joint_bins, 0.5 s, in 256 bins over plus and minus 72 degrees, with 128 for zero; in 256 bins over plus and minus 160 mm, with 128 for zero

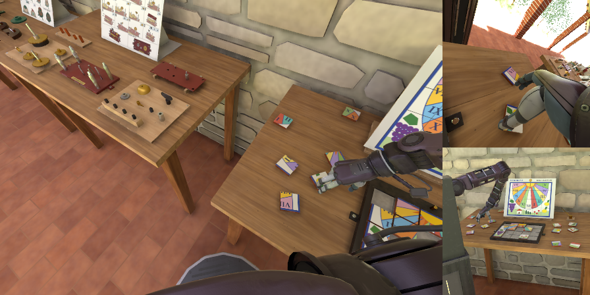R joints -6 104 -43 106 151 -42 -115, 274 -371 909, 0 0 -100, 20 98 0, 74, tips 13 -4 105, 20 83 105, 5 83 105, -8 34 55, -18 33 50. Torso joints 723. Base. Camera 120 -17 1432, 55 -11 -83, -19 -98 0

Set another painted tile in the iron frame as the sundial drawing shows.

138 117 135 122 109 140 178 235 128 128 128 128 128 128 128 128 128 128 128 128 128 128 128 128 128 128 128
